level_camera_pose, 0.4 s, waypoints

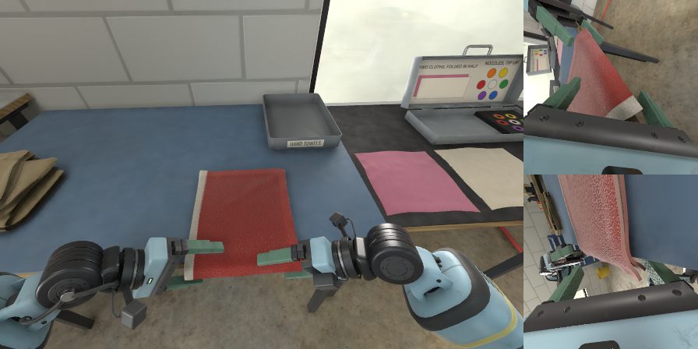R 33 439 172, -84 53 10, 54 84 8, 100. L -115 440 178, 78 55 28, -49 83 -26, 100. Base. Head -4 45. Camera 1244, 0 71 71, 100 0 0
R508610293416553510554584508100 L471610294578555528451583474100 B500500500 E500500

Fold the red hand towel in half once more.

R508608294416553509554584508100 L471608295578555528451583474100
